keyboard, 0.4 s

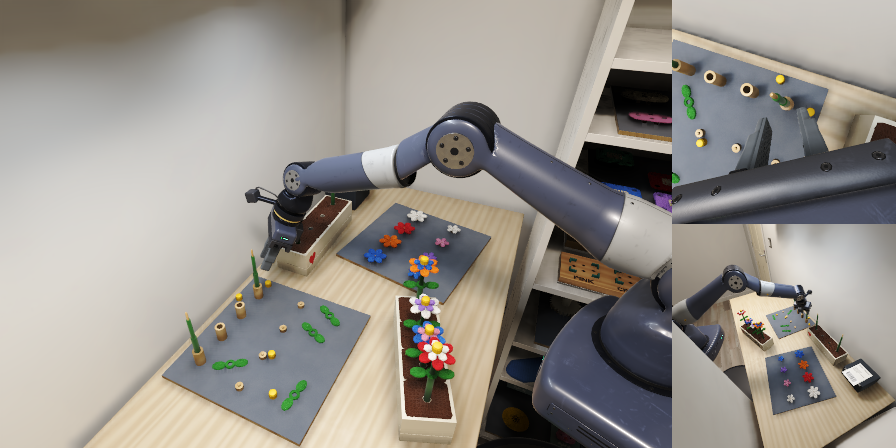R -165 610 736, -44 90 -6, -15 0 99, 32. Base. Camera 733, 0 57 82, 100 1 0

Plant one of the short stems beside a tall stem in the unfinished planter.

> a25 f10 s4
